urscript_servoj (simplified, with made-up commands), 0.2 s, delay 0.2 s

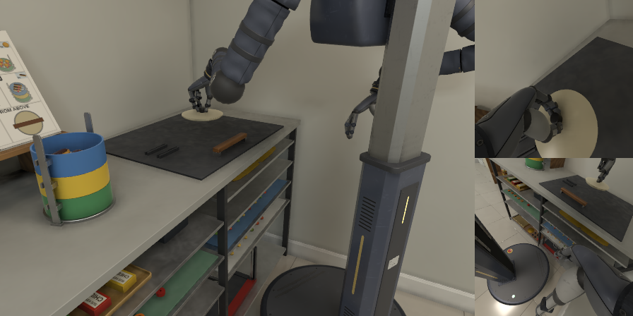R joints -52 30 1 130 49 -63 -34, 119 -201 879, -38 7 -92, 63 74 -21, 96, tips 15 -12 123, 21 106 124, 4 106 125, -13 107 122, -28 104 102. L joints 21 19 -31 92 -4 -80 58, 570 211 925, 0 0 -100, -88 -47 0, 15, tips 15 -30 124, 24 -59 125, 7 -61 125, -11 -43 56, -22 -42 51. Torso joints 868. Base. Camera -576 800 1253, 77 -51 -39, -55 -84 0
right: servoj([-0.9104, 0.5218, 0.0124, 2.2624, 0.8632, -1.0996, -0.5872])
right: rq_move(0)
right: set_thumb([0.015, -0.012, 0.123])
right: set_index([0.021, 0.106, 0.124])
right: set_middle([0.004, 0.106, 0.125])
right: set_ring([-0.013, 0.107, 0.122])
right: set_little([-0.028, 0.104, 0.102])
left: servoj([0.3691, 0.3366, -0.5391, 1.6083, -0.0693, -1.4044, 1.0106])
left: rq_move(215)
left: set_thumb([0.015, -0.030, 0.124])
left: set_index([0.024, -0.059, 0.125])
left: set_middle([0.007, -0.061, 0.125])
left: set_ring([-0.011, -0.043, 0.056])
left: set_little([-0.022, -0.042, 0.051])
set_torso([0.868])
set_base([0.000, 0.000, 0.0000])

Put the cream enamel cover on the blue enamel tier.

right: servoj([-0.9117, 0.5224, 0.0135, 2.2639, 0.8637, -1.0996, -0.5871])
left: servoj([0.2360, 0.5297, -0.3976, 1.8528, 0.0408, -1.4915, 1.0120])
left: rq_move(254)
left: set_thumb([0.017, -0.052, 0.117])
left: set_index([0.022, -0.049, 0.122])
left: set_middle([0.006, -0.050, 0.120])
left: set_little([-0.021, -0.041, 0.052])
set_base([0.000, 0.000, -0.0001])
